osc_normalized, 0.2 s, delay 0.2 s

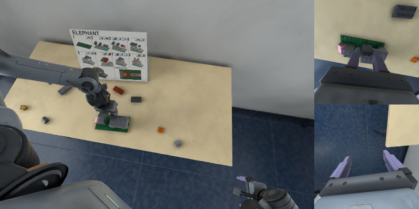R 329 -330 137, 0 0 -100, 84 54 0, 94. L 257 378 106, 0 0 -100, 52 -86 0, 39. Base. Camera 205 34 862, 29 22 -93, 60 -80 0

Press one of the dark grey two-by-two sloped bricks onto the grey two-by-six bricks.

[0.000, 0.000, 0.000, 0.000, 0.000, 0.000, -1.00, -0.005, 0.004, 0.001, 0.000, 0.000, 0.000, 0.18, 0.000, 0.000, 0.000]
